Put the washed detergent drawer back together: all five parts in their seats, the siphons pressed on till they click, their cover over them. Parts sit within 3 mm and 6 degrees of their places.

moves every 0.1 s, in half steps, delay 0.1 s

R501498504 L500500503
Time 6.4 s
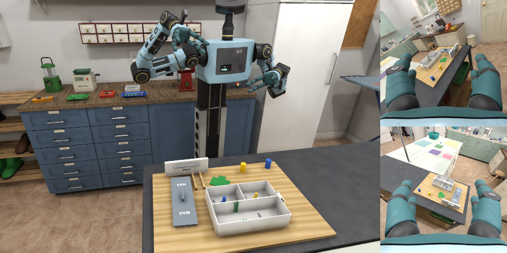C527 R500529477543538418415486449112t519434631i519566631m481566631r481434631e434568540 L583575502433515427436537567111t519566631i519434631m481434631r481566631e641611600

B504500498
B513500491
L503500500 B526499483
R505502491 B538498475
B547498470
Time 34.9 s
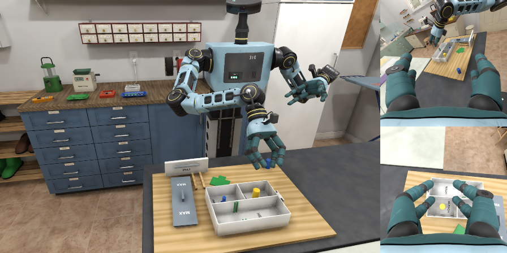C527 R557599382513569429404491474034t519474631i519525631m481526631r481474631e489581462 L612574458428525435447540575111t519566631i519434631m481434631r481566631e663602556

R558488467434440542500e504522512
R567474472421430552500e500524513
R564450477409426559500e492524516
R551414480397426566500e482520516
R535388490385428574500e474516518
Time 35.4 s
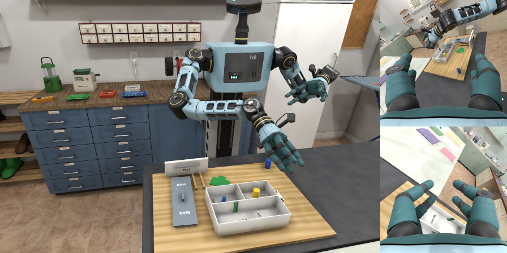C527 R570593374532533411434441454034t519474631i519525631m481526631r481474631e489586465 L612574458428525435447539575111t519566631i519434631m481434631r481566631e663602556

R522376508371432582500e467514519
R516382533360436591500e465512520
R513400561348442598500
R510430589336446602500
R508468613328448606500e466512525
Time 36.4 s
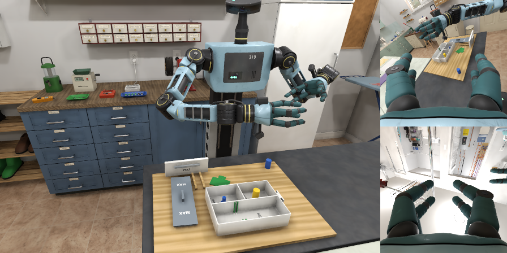C527 R585571411599494486515521597034t519474631i519525631m481526631r481474631e476589472 L612574458428525436447540575111t519566631i519434631m481434631r481566631e663602556

R531592626292432576500e513496490
R508592593307428569500e513494490
R490586564322426565500e513494490
R480574539340428563500e513494490
R472558520360432558500e511494491
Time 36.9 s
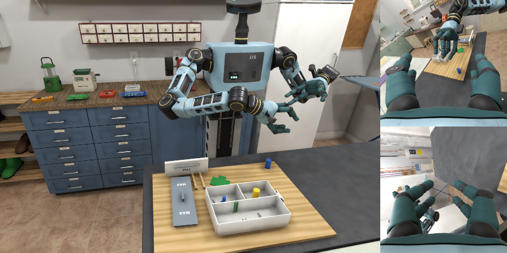C527 R590592434588547504454587484034t519474631i519525631m481526631r481474631e479589471 L612574458428525435447540575111t519566631i519434631m481434631r481566631e663602556

R470544504377438554500e509494493
R467530493396446549500e508496494
R468520489415454544500e508496494
R473510488433464538500e506498495
R480504491451472529500e506498495
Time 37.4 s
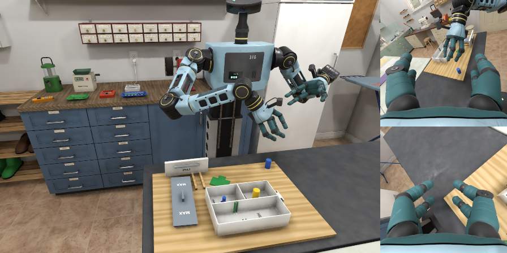C527 R583601434566573485456522413034t519474631i519525631m481526631r481474631e480588470 L612574458428525435447539575111t519566631i519434631m481434631r481566631e663602556

R487500493467482519500e503498498
R492500496482490509500
hold
hold
hold
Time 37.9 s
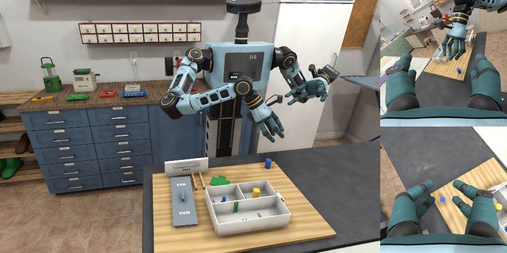C527 R581601432560576477464500407034t519474631i519525631m481526631r481474631e480588469 L612574458428525435447540575111t519566631i519434631m481434631r481566631e663602556

R498508504500500500500
R498522504
R498544504
R497564502
R497578502
R497580502
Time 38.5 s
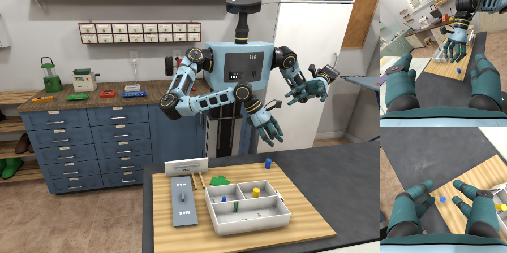C527 R581608433560576477464500407034t519474631i519525631m481526631r481474631e479590471 L612574458428525435447539575111t519566631i519434631m481434631r481566631e663602556

R497566502500500503500
R497548502
R498526504
R500512503500500500500
hold
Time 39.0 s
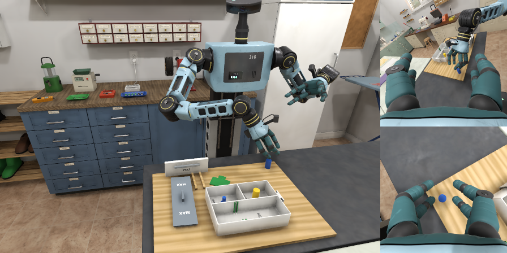C527 R581621433559577477464500407034t519474631i519525631m481526631r481474631e478593475 L612574458428525435447540575111t519566631i519434631m481434631r481566631e663602556

hold
hold
R502514503
R505530503499500498500
R505542503
R502542503
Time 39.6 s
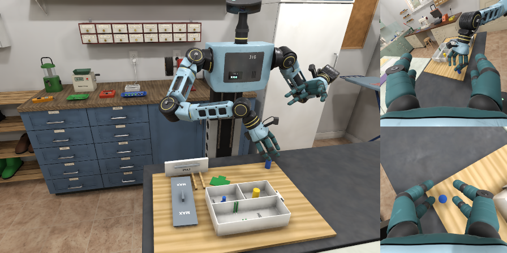C527 R581624433560577477464500407034t519474631i519525631m481526631r481474631e479594475 L612574458428525435447540575111t519566631i519434631m481434631r481566631e663602556

R500536503
R498524504
R497512502
hold
R498500501
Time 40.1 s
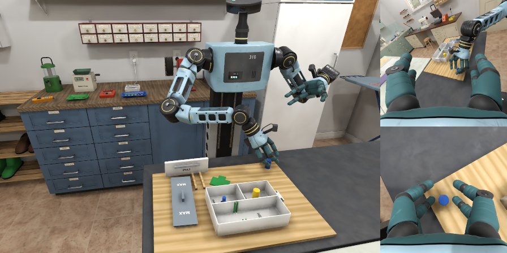C527 R582630433560577477464500407034t519474631i519525631m481526631r481474631e479596477 L612574458428525435447540575111t519566631i519434631m481434631r481566631e663602556

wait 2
Rt500510500i500490500m500489500r500511500
Rt500503500i500496500m500495499r500504500
Rt500504500m500496500r500503500
Rt500505500i500496500m500495500r500504500
Rt500505500
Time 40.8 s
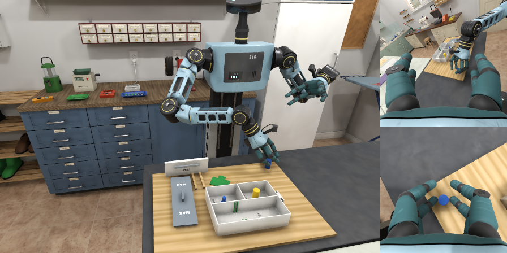C527 R582631433560577477464500407025t519479631i519520631m481520631r481480631e479596477 L612574458428525435447540575111t519566631i519434631m481434631r481566631e663602556

Rt500505500
Rt500501499m500497499r500502499
Rt500503498i500495498m500493497r500507497
R498496501t500506497i500490496m500488495r500512496
R498492501i500490496m500488495r500512496
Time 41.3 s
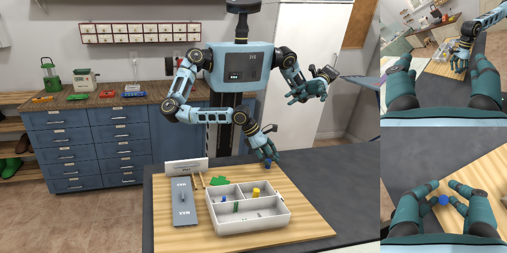C527 R582630433560577477464500407014t519485630i519516631m481517631r481482631e479596477 L612574458428525435447540575111t519566631i519434631m481434631r481566631e663602556

R498484501r500512496
R498478501i500497499
R498474501
R500474503
R498466501
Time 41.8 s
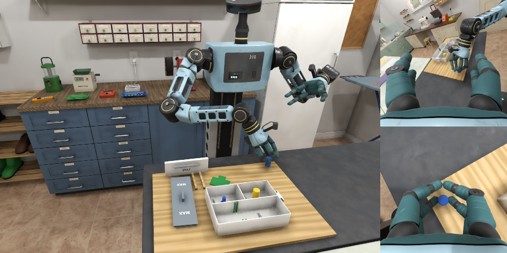C527 R582627433560577477464500407000t519490628i519506627m481516630r481483631e479595476 L612574458428525435447540575111t519566631i519434631m481434631r481566631e663602556

R497454500e503494490
R487444490500506500500
R473444478500514500500
R450454456500528500500
R426470436500540500500
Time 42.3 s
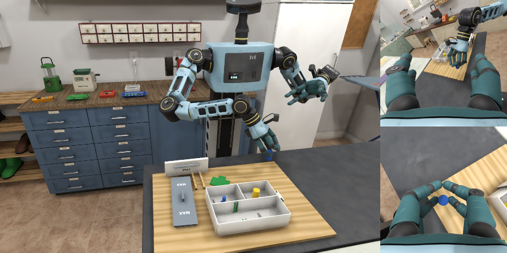C527 R580618431559577475461500408000t519490628i519506627m481516630r481483631e478593474 L612574458428525435447539575111t519566631i519434631m481434631r481566631e663602556

R408482420500550500500
R397492408500556500500
R393496404499558498500
R392498402499560498500
R392498402498560501500
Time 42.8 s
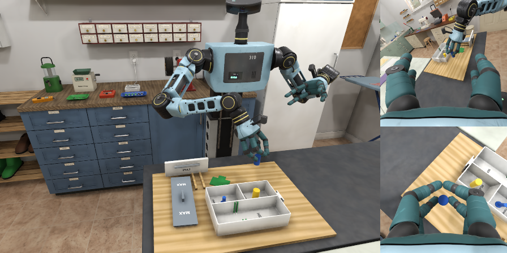C527 R561614414547577457432500427000t519490628i519506627m481516630r481483631e471590476 L612574458428525435447540575111t519566631i519434631m481434631r481566631e663602556

R390496401498562501500
R392498402498560501500
R394498405498560501500e511498491
R404504415498554501500
R421508430498544501500
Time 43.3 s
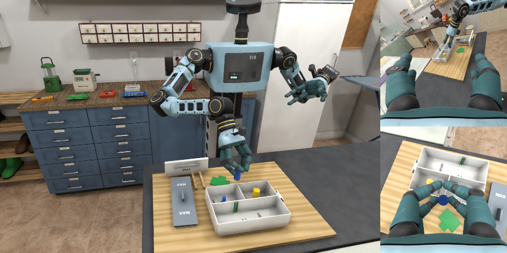C527 R538614392525577441407501463000t519490628i519506627m481516630r481483631e469587476 L612574458428525435447540575111t519566631i519434631m481434631r481566631e663602556

R446512451498530501500
R470512472498518501500
R486510488
hold
hold
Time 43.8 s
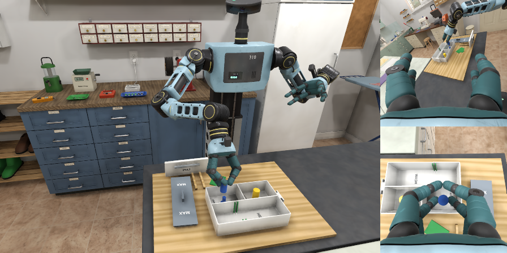C527 R526616381511577437401500484000t519490628i519506627m481516630r481483631e471587474 L612574458428525435447540575111t519566631i519434631m481434631r481566631e663602556

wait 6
R501498502
hold
hold
hold
R505504503
R510508503
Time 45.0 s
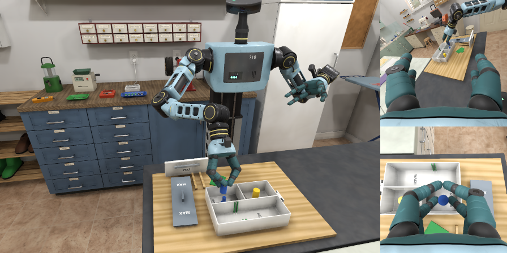C527 R526617381510577437401500484000t519490628i519506627m481516630r481483631e472588474 L612574458428525435447540575111t519566631i519434631m481434631r481566631e663602556

R510512503
R506514501
R501518502
R500520503
R500520503
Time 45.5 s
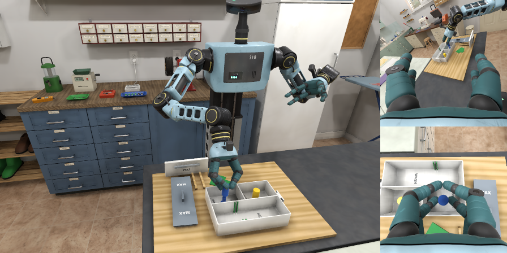C527 R528620381510577437401500484000t519490628i519506627m481516630r481483631e473589474 L612574458428525435447540575111t519566631i519434631m481434631r481566631e663602556

R500518503
R498520501
R498522501
R498526501
R500524503
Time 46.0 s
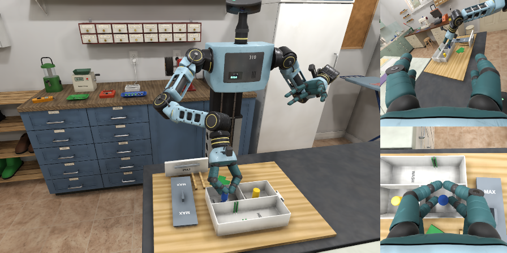C527 R528625381510577437401500484000t519490628i519506627m481516630r481483631e473590475 L612574458428525435447540575111t519566631i519434631m481434631r481566631e663602556

R500516503
hold
hold
hold
hold
Rt500497501i500504501m500493497r500508497
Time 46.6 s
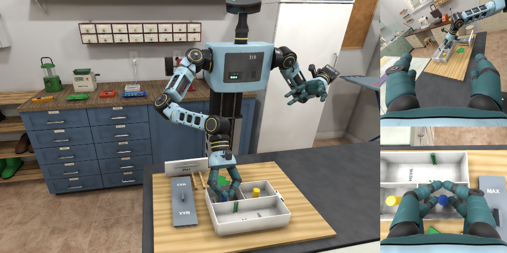C527 R528628381510577437401500484000t519490628i519506627m481516630r481483631e473591475 L612574458428525435447540575111t519566631i519434631m481434631r481566631e663602556

Rt500492502i500510503m500500499r500501499
Rt500489503i500514504m500505501r500496501
Rt500491502i500512503m500505501r500496501
Rm500505501r500496501
Rm500503500r500498500
Rm500501500
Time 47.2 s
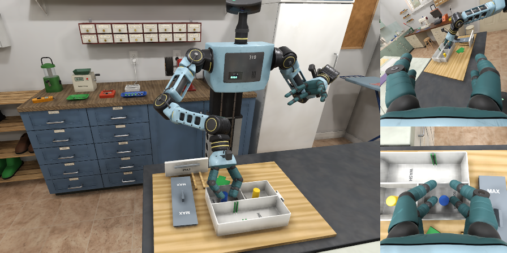C527 R528628381510577437401500484024t519479631i519520631m481521631r481479631e473591475 L612574458428525435447540575111t519566631i519434631m481434631r481566631e663602556

hold
R500490503
R498482504
R498474504
R498472504
hold
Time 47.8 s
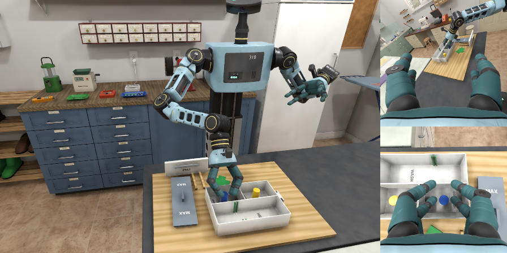C527 R528625381510577437401500484026t519479631i519521631m481522631r481478631e473590475 L612574458428525435447540575111t519566631i519434631m481434631r481566631e663602556

R498490501
hold
hold
hold
R498496501502500499500t500505500i500496500m500495500r500505500
R498494501
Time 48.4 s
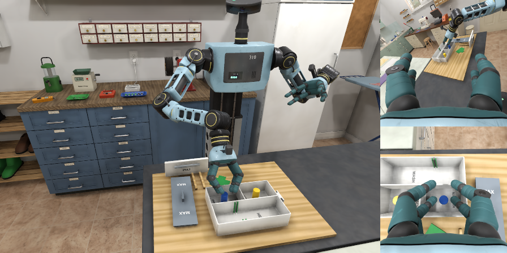C527 R528623381510577437401500484026t519479631i519521631m481522631r481478631e473589475 L612574458428525435447540575111t519566631i519434631m481434631r481566631e663602556

Ri500496500m500495500r500505500
Rt500505500i500496500m500495500r500505500
R500500503t500505500i500496500m500495500r500505500
R500502503i500496500m500495500r500505500
Rt500505500i500496500m500495500r500505500
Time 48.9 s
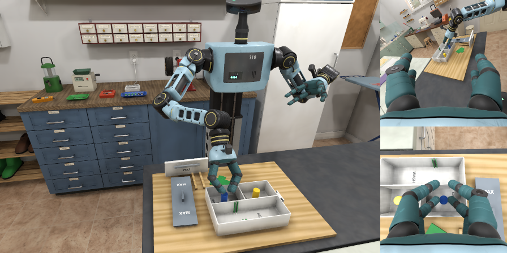C527 R528622381511577437401501484013t519486631i519516631m481515631r481485631e473589474 L612574458428525435447540575111t519566631i519434631m481434631r481566631e663602556

R498502501t500505500i500496500m500495500r500505500
R498504501t500505500i500496500m500495500r500505500
R500506503t500505500i500496500m500495500r500505500
R500508503t500504500i500496500m500495500r500505500
R500512503i500496500m500496500
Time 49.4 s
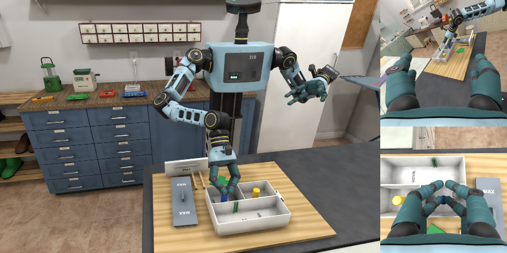C527 R528623381511577437401501484001t519493631i519510631m481508631r481492631e473589475 L612574458428525435447540575111t519566631i519434631m481434631r481566631e663602556

R500514503i500499500m500498499r500502499
R498520501t500511494i500484492m500482491r500517491
R498526501t500524484i500466475m500464474r500535474
R498532501t500528480i500460467m500459466r500540466
R501534502t500521486i500468477m500466475r500532476
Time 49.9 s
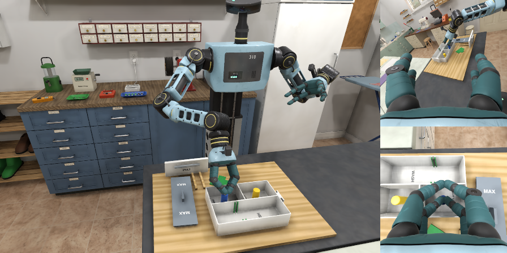C527 R527624381511577437401501484000t519497630i519507630m481506631r481495630e473590475 L612574458428525435447540575111t519566631i519434631m481434631r481566631e663602556

R501536502t500514491i500476485m500475484r500524484
R501538502t500508495i500485491m500484491r500515491
Rt500501499i500495497m500493497r500505497
Rt500499500i500500499m500498499r500500499
Rt500499500
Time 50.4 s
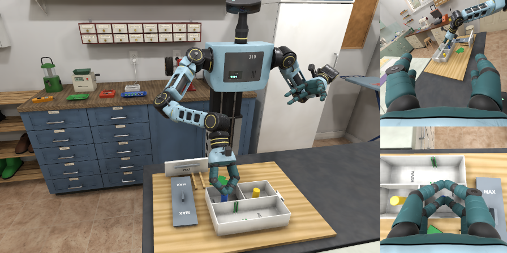C527 R527625381511576436401500484000t519496630i519508630m481506629r481496629e473590475 L612574459428525435447540575111t519566631i519434631m481434631r481566631e663602556

Rm500498500r500499500
Rm500499500
R500524503t500499500i500500499m500501501r500497501
R500504503t500491501i500507501m500510503r500488503
R500494503t500483501i500515501m500519503r500479503
R500492503t500482501i500516501m500521503r500477503
R500494503t500488500i500511501r500478503
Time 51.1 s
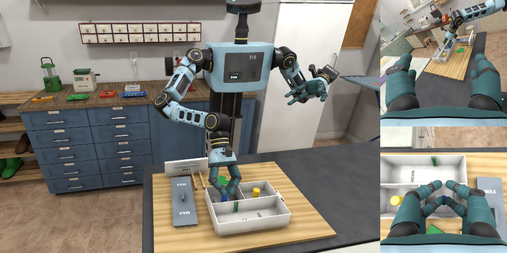C527 R528625381510577437401500484011t519487631i519514630m481512629r481491628e473590474 L612574458428525435447539575111t519566631i519434631m481434631r481566631e664602556

Rt500495500m500507500r500490501
R499504506t500499500m500501500r500498500
R500514503t500501500r500502500
R498522501i500499500m500498500r500503500
R498522501
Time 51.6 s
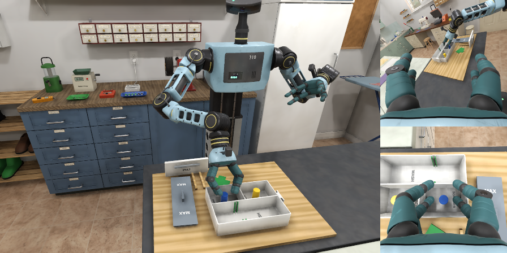C527 R528625381511577437401501484033t519475631i519524631m481526631r481473631e473590475 L612574458428525435447540575111t519566631i519434631m481434631r481566631e663602556

R498516501m500498500r500502500
R500508503
Rr500501500
Rm500499500r500501500
hold
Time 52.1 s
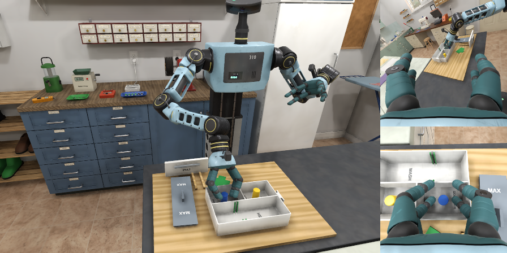C527 R528628381511577437401501484031t519476631i519524631m481524631r481475631e473590475 L612574458428525435447540575111t519566631i519434631m481434631r481566631e663602556

Rt500501500m500499500r500501500
Rt500505500i500494500m500495500r500505500
hold
Rt500505500m500495500r500505500
Rt500505500i500495500m500495500r500505500
Rm500495500r500505500
Rt500503499i500494498m500495499r500505499
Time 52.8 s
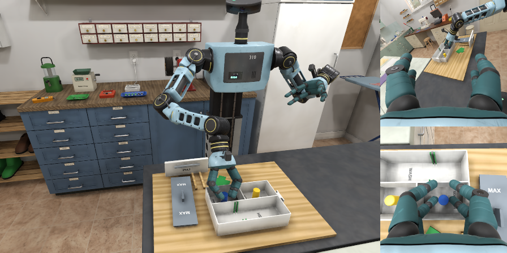C527 R528628381511577437401501484019t519482631i519518631m481518631r481481631e473590475 L612574458428525435447540575111t519566631i519434631m481434631r481566631e663602556

Rt500505498i500490496m500491497r500509497
Rt500506497i500488495m500488495r500513495
Rm500488495
hold
Rt500501500
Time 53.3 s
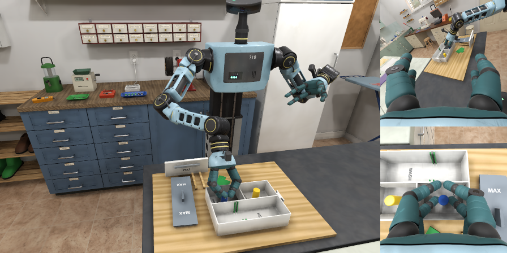C527 R528628381511577437401501484000t519489628i519506627m481516631r481483631e473590475 L612574458428525435447540575111t519566631i519434631m481434631r481566631e663602556

R500496503i500499500
R498494501
R498492501
R498490501t500495502i500510504m500499500r500502500
Rt500495503m500499501
Rr500503500
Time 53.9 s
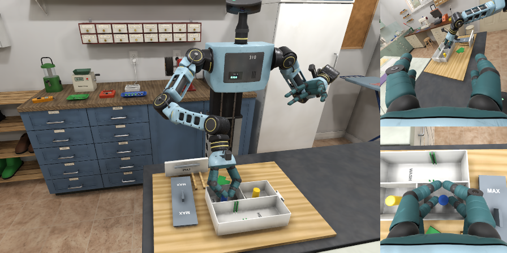C527 R528627381511577437401501484004t519488629i519508629m481517631r481483631e473590475 L612574458428525435447540575111t519566631i519434631m481434631r481566631e663602556

Rm500497500r500504500
R500498503r500504500
Rm500496499
Ri500501500r500505499
R500502503t500492500i500509500m500504499r500496499
R500506503m500506499r500494499
R500508503m500506498r500493498
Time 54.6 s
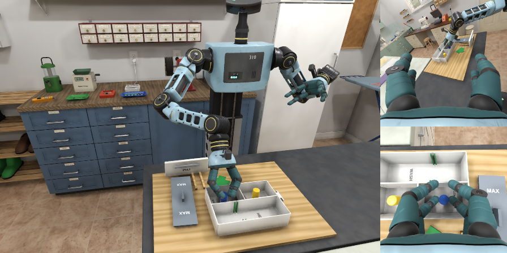C527 R528627381511577437401501484020t519481631i519518631m481519632r481482632e473590475 L612574458428525435447540575111t519566631i519434631m481434631r481566631e663602556

Rm500504499r500495499
R498498501m500502500r500498500
R498490501
R498478501
R500468503
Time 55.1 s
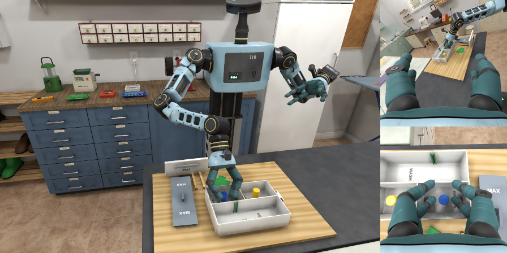C527 R528627381511577437401501484030t519477631i519523631m481524631r481477631e473590475 L612574458428525435447540575111t519566631i519434631m481434631r481566631e663602556

R500454503e502494493
R500440503
R500430503
R498424501
R498436501
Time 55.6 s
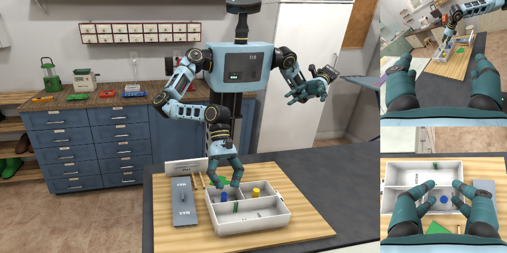C527 R528616381511577437401501484030t519477631i519523631m481524631r481477631e472588474 L612574458428525435447540575111t519566631i519434631m481434631r481566631e663602556

R501460502
hold
hold
hold
hold
B500500498
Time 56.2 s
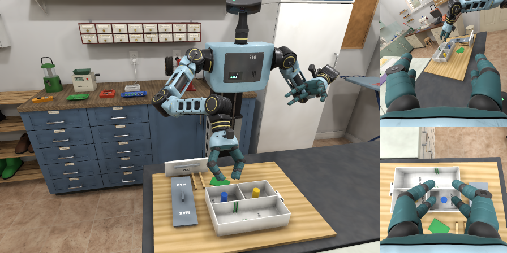C527 R528610381511577437401501484030t519477631i519523631m481524631r481477631e472586472 L612574458428525435447540575111t519566631i519434631m481434631r481566631e663602556

B500500492
B501500482
B501501473
B501501464
B502501456
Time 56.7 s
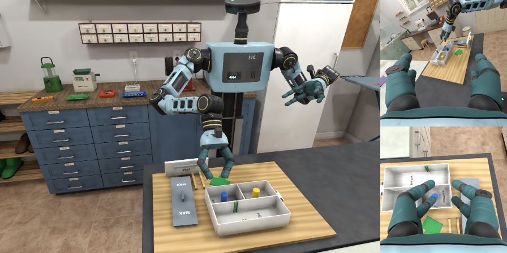C527 R517610383507577437400501490030t519477631i519523631m481524631r481477631e469586476 L607574454424525440452539578111t519566631i519434631m481434631r481566631e664602551

B502501448
B502501441
B503502435
B503502431
B503502426
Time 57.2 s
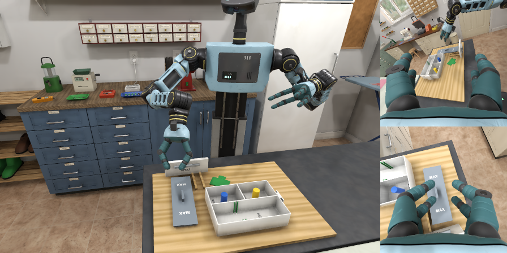C527 R483610395493577437401501512030t519477631i519523631m481524631r481477631e457586495 L586574445413525458470540587111t519566631i519434631m481434631r481566631e663602528

R500498503 B503501423
B503502420
B503502420
B503502420
B503501421
